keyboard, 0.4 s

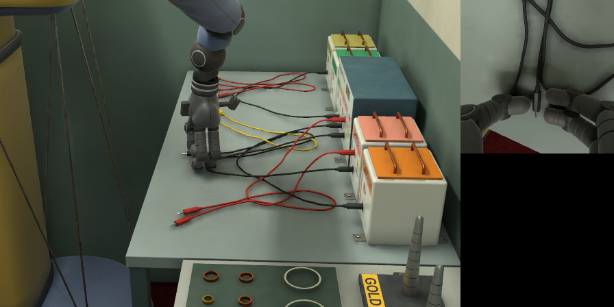R -75 677 1394, -11 99 8, 32 11 -94, 18, tips 0 -21 158, 15 19 158, -15 20 160. Base. Camera 682, 0 43 90, 100 0 0

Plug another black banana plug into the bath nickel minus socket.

> x8 thumb 0 3 0 index 0 4 0 middle 0 -5 0
